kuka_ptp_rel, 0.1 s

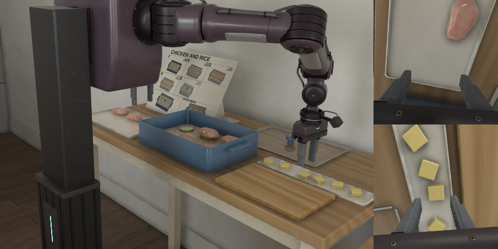R joints 93 63 -118 89 -64 2 31, 470 -393 62, 0 0 -100, -100 8 0, 44. L joints 106 68 -124 120 -70 -4 56, 382 297 115, 0 -1 -100, 99 12 0, 76. Torso joints 851. Base. Camera -621 -1003 560, 66 68 -31, 73 -69 2

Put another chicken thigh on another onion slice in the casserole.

R: PTP_REL {A1 -0.43, A2 -0.22, A3 -0.11, A4 -0.32, A5 0.49, A6 -0.04, A7 -0.05}
L: PTP_REL {A1 0.11, A2 2.29, A3 -0.49, A4 -2.86, A5 0.15, A6 0.46, A7 -4.46}
SET_torso({t1 3.4})
